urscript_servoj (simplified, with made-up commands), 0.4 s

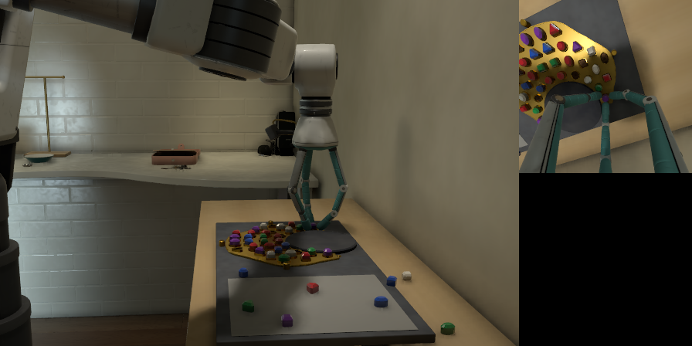R joints 79 -12 -94 75 77 -86 41, 509 257 28, 0 0 -100, 69 73 0, 15, tips 0 -15 199, 13 8 199, -11 7 200. Torso joints 337. Base. Camera 468 -741 301, -6 98 -17, 100 6 0
servoj([1.3724, -0.2048, -1.6329, 1.3090, 1.3369, -1.5013, 0.7173])
rq_move(232)
set_thumb([0.000, -0.015, 0.199])
set_index([0.013, 0.008, 0.199])
set_middle([-0.011, 0.007, 0.200])
set_torso([0.337])
set_base([0.000, 0.000, 0.0000])

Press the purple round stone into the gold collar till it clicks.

servoj([1.3926, -0.2077, -1.6111, 1.3136, 1.3511, -1.5245, 0.7189])
set_thumb([0.000, -0.014, 0.199])
set_index([0.012, 0.007, 0.199])
set_base([0.000, 0.000, 0.0003])
